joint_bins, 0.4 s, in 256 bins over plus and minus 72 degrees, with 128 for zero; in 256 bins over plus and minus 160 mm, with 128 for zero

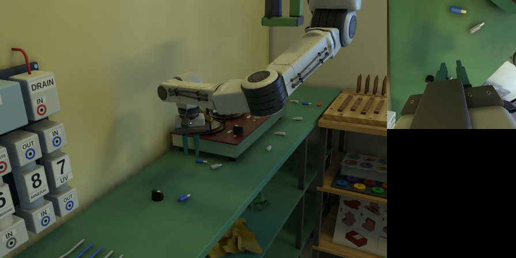R joints -84 73 98 99 -72 -84 37, 709 221 106, 0 0 -100, -82 -58 0, 25. Torso joints 487. Base. Camera 54 1236 658, 50 -79 -37, -86 -52 -6

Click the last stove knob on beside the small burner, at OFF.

127 124 122 111 129 127 94 67 129 128 128 128
